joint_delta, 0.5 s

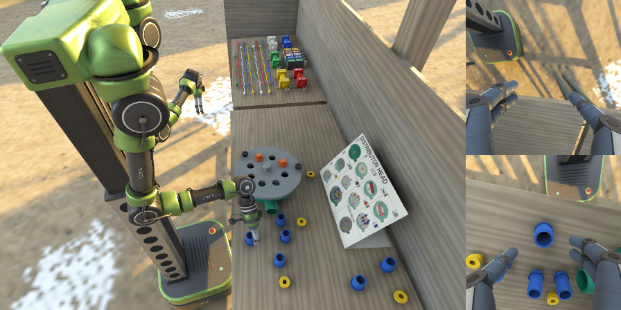R joints -4 -22 107 -40 -88 -84, 317 -275 919, 1 0 -100, -2 100 0, 80, tips 0 -49 145, 12 48 146, -12 48 146. L joints 50 -18 124 -18 -71 -152, 263 490 1038, 0 0 -100, 22 98 0, 79, tips 0 49 145, 12 -47 147, -12 -48 147. Torso joints 827. Base. Camera 178 -750 1888, 14 68 -72, 96 -27 -7

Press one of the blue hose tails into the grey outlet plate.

R496499467498523526474t500513500i500487500m500487500 L500500500500500500501t500500500i500500500m500500500 B500500500
